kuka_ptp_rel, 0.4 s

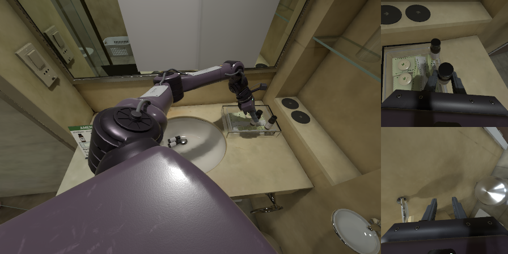R joints -46 37 -38 133 66 -23 -92, 297 -256 887, 77 -28 -58, -61 -4 -79, 36. L joints 58 50 -56 62 -64 11 -134, 638 289 949, 35 -54 -76, -76 -64 11, 32. Torso joints 791. Base. Head 57 52. Camera 95 64 1495, 33 51 -79, 84 -55 0

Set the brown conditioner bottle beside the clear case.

R: PTP_REL {A1 -0.09, A2 0.01, A3 -0.05, A4 0.04, A5 0.07, A6 0.13, A7 -0.02}
L: PTP_REL {A1 5.81, A2 -9.24, A3 -6.97, A4 -17.05, A5 1.52, A6 7.71, A7 -16.66}
L: GRIP(23.6)
